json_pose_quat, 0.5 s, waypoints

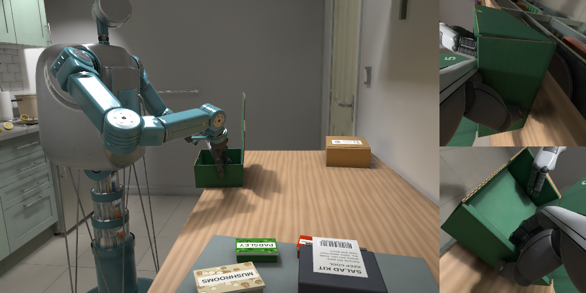R 476 -124 899, 17 -9 -98, 3 100 -9, 22, tips 17 27 122, 20 63 123, 4 66 123. L 471 108 875, 63 0 -78, -6 100 -5, 3, tips 17 -39 122, 23 -56 123, 5 -57 123. Base. Camera 584 -1217 1230, -10 97 -21, 99 10 -4
{"right": {"position": [0.476, -0.124, 0.899], "rotation": [0.084, 0.010, 0.995, -0.046], "gripper": 0.022, "thumb": [0.017, 0.027, 0.122], "index": [0.020, 0.063, 0.123], "middle": [0.004, 0.066, 0.123]}, "left": {"position": [0.471, 0.108, 0.875], "rotation": [0.335, -0.036, 0.942, -0.012], "gripper": 0.003, "thumb": [0.017, -0.039, 0.122], "index": [0.023, -0.056, 0.123], "middle": [0.005, -0.057, 0.123]}, "base": [0.000, 0.000, 0.000]}

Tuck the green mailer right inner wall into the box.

{"right": {"position": [0.476, -0.123, 0.882], "rotation": [0.082, 0.010, 0.996, -0.045], "gripper": 0.025, "thumb": [0.017, 0.026, 0.122], "index": [0.020, 0.064, 0.123]}, "left": {"position": [0.470, 0.106, 0.868], "rotation": [0.344, -0.025, 0.939, -0.021], "gripper": 0.000, "thumb": [0.021, -0.073, 0.103], "index": [0.020, -0.038, 0.114], "middle": [0.005, -0.048, 0.118]}}
